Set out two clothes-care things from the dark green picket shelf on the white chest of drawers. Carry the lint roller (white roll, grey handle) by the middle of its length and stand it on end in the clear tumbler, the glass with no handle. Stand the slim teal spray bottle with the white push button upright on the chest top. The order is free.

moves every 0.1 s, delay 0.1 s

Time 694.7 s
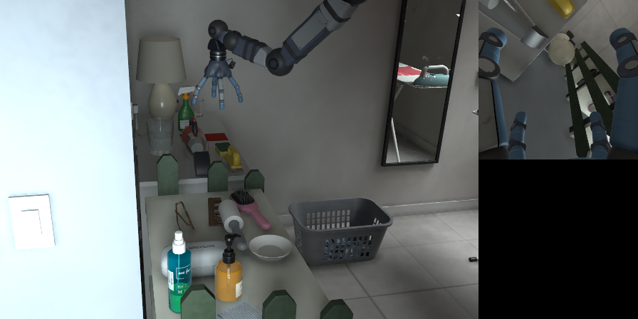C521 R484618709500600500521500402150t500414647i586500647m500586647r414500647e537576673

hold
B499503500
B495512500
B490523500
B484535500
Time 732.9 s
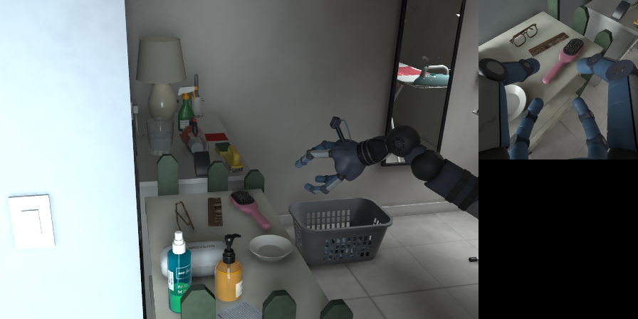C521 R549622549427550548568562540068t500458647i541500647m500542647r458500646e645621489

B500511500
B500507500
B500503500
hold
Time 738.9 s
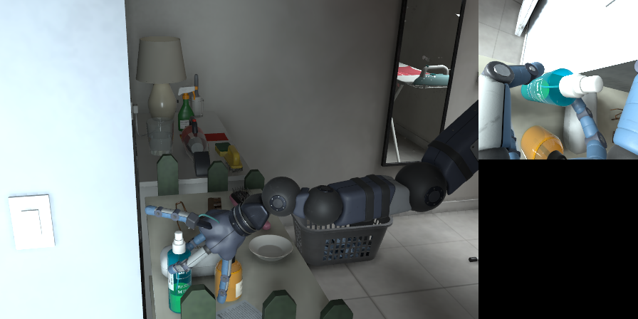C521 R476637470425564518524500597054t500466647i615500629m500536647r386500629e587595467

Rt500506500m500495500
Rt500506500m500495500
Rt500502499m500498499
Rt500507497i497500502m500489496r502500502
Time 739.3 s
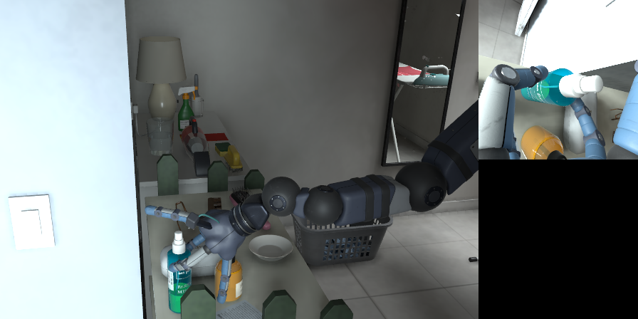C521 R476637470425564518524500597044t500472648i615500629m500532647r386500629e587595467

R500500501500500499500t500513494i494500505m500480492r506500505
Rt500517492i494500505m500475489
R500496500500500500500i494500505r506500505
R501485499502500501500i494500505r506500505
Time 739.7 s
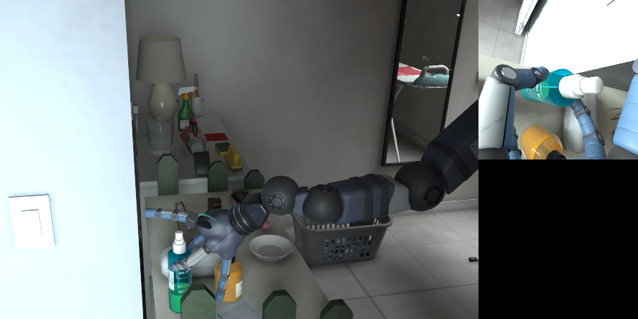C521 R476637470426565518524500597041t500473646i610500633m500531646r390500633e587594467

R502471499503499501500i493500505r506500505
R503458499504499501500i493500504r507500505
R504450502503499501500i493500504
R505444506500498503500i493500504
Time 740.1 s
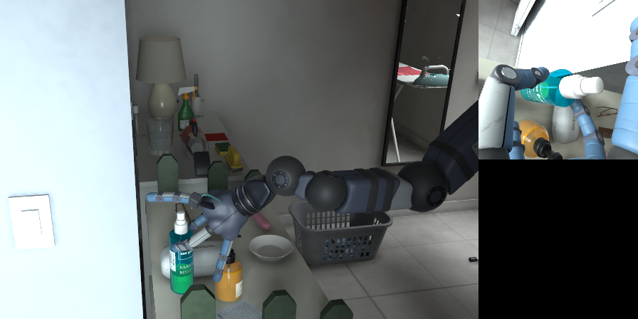C521 R477623470425562520522496597041t500474646i601500639m499531646r397500639e587594465

R507442515498497505500i493500504r503500502
R509448529497497508500i493500504m501476489r503500502
R510457541496498509500i493500503
R511472554498499508500
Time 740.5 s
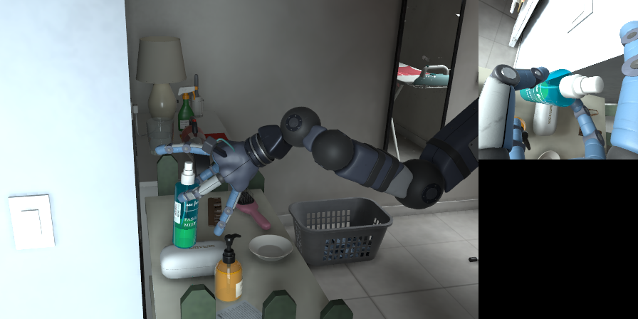C521 R480601478418556515518501598041t500474646i594500643m499530646r401500641e586593467

R511484558500500507500
R512496561501502504500
R514502560501504502500
R517505559501505501500
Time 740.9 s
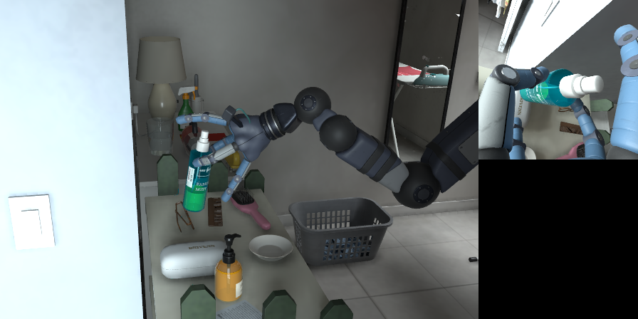C521 R485595503415550516520503598041t500474646i590500645m499530646r402500642e591600482

R521508558502506499500
R524509556502507499500
R528510553501508499500
R533513552500509499500
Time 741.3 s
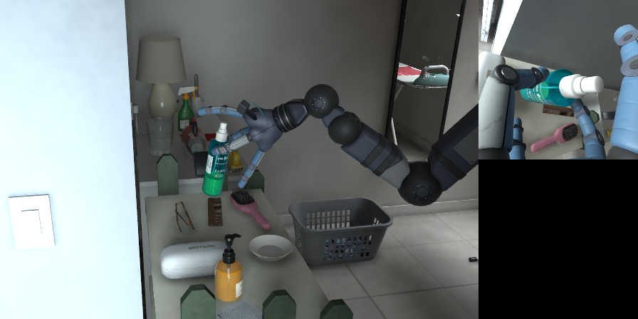C521 R495598527417550525529501596041t500474646i590500645m499530646r402500642e598605495

R536513549500510500500
R539515547501510500500
R539515544500511499500
R536514540500510499500
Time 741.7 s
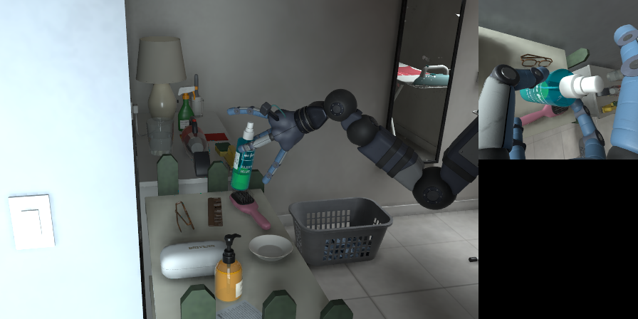C521 R513605550423551538544500590041t500474646i590500645m499530646r402500642e611611502

R532512535500509499500
R528510530500508499500
R520507523500507499500
R511504513
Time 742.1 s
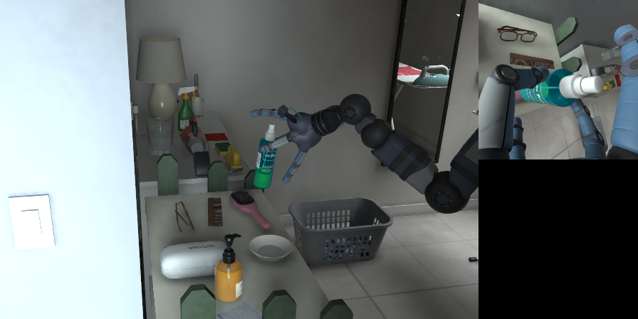C521 R524609562428552546554500584041t500474646i590500645m499530646r402500642e616614503

R504502504500501500500
R501500501
hold
hold
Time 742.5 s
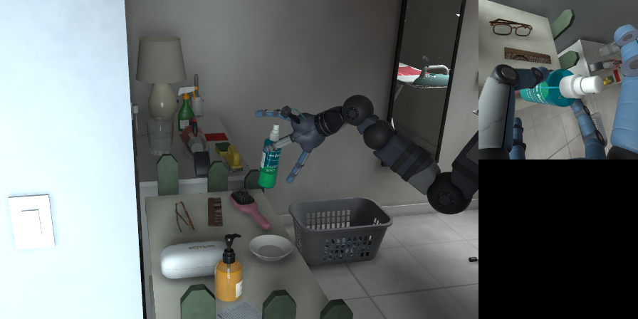C521 R526610564429552547555500583041t500474646i590500645m499530646r402500642e618614503

Rm502476489r499500499
B500497500
Rr500500499 B500493500
Rr502500501 B499487500
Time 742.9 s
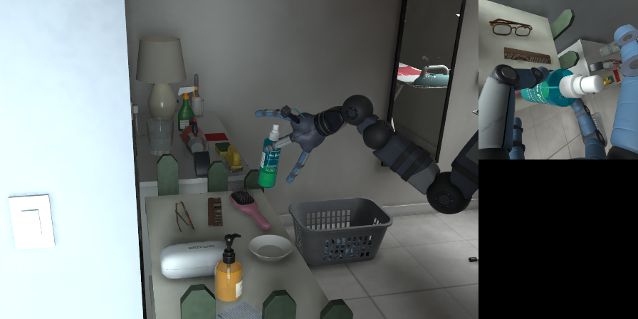C521 R526610564429552547555500583041t500474646i590500645m500530646r402500641e617614503

Rr504500502 B499481500
Rm500476490r506500503 B498476500
B498471500
B498467500
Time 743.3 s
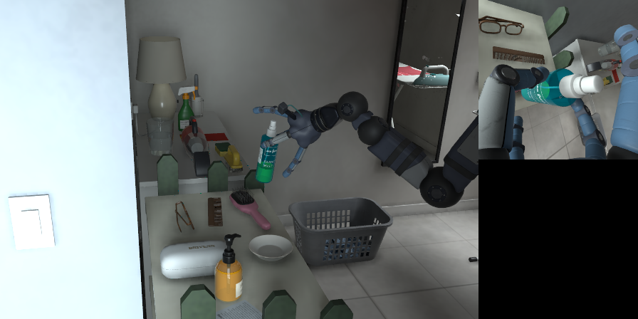C521 R525610573429552547555500583041t500474646i590500645m500530646r406500644e616614511

Rr503500501 B498462500
B498458500
B497453500
B497449500
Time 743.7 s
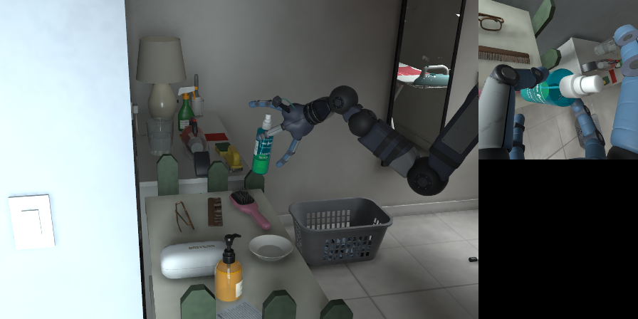C521 R522610589429552547555500583041t500474646i590500645m500530646r410500645e614614526

B497445500
B497442500
B496438500
B496435500
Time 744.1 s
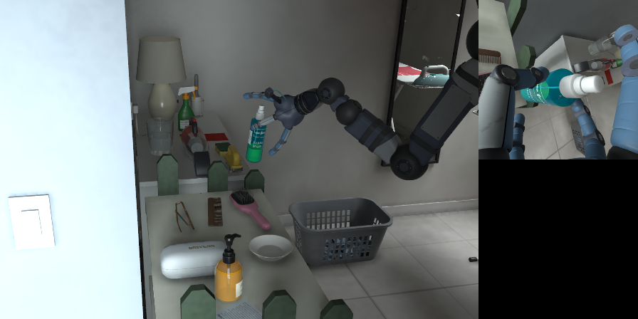C521 R518610613429552547555500583041t500474646i590500645m500530646r410500645e610614549

B496433500
B496431500
B496429499
B496426499
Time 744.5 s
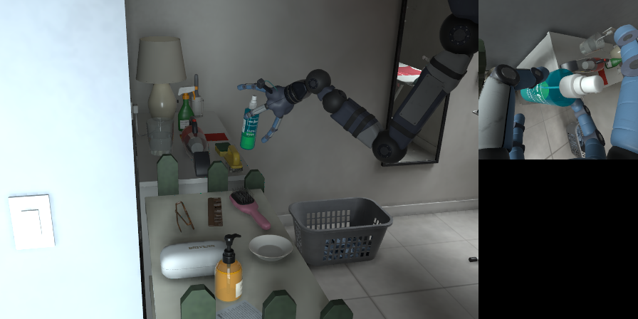C521 R514610642429552547555500583041t500474646i590500645m500530646r410500645e606614577

B496425500
B496424500
B496424500
B495424500
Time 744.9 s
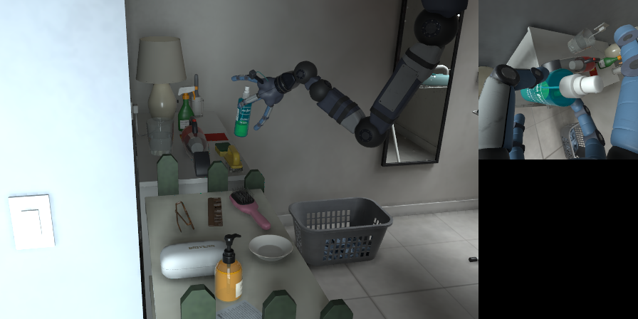C521 R508610673429552548555500583041t500474646i590500645m500530646r410500645e600614608

B495424500
B496425500
B496425500
B496426500
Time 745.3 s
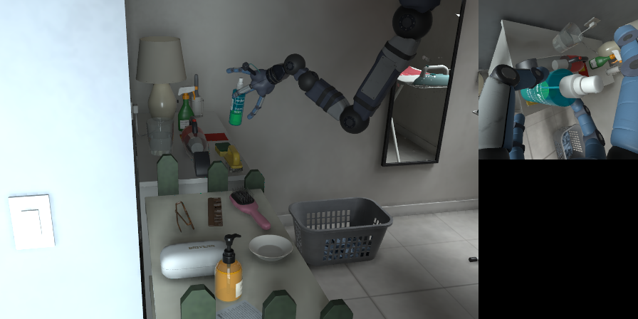C521 R503610705429552548555500583041t500474646i590500645m500530646r410500645e595614641

B496428500
B496431500
B496433500
B496435500
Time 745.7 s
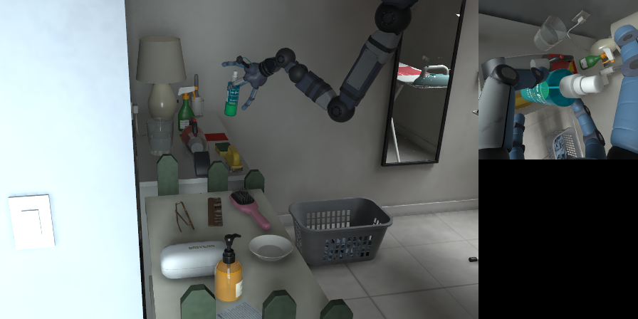C521 R498610735429552548555500583041t500474646i590500645m500530646r410500645e590614671

B496438500
B497441500
B497445500
B497448500
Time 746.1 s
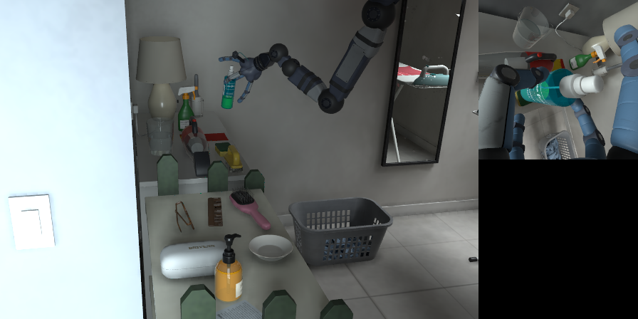C521 R494610764429552548555500583041t500474646i590500645m500530646r410500645e585614703

B497453500
B498457499
B498461499
B498466500
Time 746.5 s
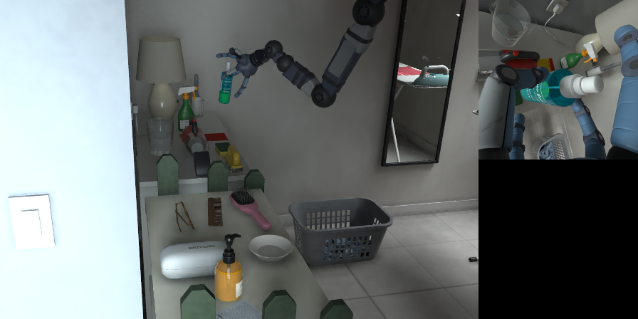C521 R491610781429552548556500583041t500474646i590500645m500530646r410500645e583614718

B498471501
B499476500
B499481500
B499486500
